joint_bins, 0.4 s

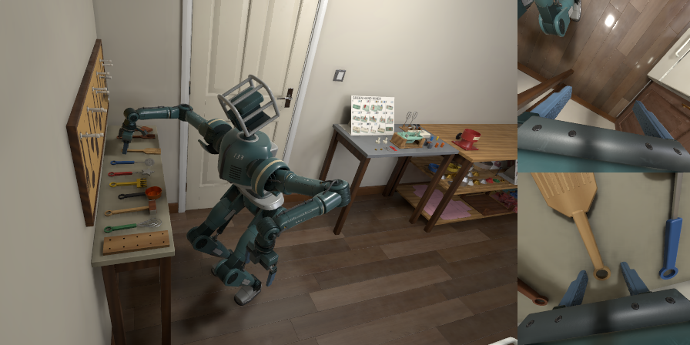R joints 110 95 -106 94 83 -84 28, 378 -588 23, 17 -11 -98, 49 87 -1, 60. L joints 19 114 -27 114 109 -76 12, 317 471 57, 0 0 -100, 0 100 0, 110. Torso joints 239. Base. Camera 908 944 961, -61 -58 -54, -75 64 15

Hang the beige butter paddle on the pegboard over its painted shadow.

133 128 143 129 129 108 127 138 127 128 129 128 128 128 129 255 128 128 128 128
